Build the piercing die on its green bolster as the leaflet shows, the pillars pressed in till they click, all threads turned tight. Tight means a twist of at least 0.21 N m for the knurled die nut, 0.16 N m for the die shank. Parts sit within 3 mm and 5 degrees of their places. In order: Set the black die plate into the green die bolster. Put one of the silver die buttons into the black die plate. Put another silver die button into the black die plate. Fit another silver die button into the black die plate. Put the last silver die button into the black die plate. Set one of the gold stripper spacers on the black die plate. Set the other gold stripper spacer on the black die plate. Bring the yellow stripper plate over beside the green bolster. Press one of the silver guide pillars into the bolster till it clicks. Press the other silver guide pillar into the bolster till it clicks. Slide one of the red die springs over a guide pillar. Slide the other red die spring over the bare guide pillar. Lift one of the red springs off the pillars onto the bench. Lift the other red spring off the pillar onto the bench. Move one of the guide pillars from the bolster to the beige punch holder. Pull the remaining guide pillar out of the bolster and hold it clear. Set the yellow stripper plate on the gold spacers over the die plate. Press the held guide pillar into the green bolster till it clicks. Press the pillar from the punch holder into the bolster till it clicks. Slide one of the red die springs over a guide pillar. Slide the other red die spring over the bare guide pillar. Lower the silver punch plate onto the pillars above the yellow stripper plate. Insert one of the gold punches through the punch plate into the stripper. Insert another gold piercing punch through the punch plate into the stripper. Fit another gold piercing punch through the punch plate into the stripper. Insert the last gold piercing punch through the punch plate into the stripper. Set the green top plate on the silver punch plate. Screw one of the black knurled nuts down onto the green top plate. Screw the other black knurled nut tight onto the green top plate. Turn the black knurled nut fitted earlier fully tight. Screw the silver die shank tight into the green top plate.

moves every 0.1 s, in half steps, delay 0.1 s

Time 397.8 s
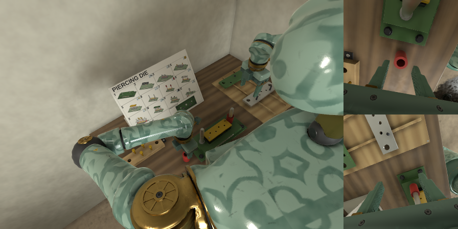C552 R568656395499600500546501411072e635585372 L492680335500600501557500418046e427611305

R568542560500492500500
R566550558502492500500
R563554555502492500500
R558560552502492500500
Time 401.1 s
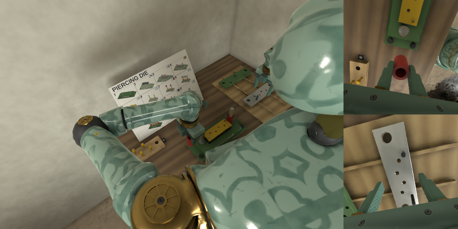C552 R595685420499600500558501418072e637598370 L499660341500600501557500418029e432598316

L552440545e551458547
L542478537e543486535
L528514524
L513520511
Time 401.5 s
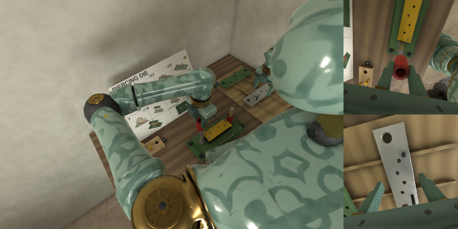C552 R595685420499600500558501418072e637598370 L508648349500600500557500418028e441590325

hold
L500500498
hold
hold
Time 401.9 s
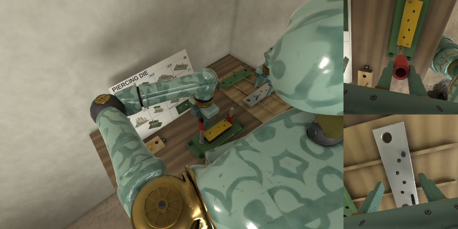C552 R595685420499600500558501418072e637598370 L511651351500600500557500418028e443592326

L500510498
L500520498499500502500
L500522500
L500518500
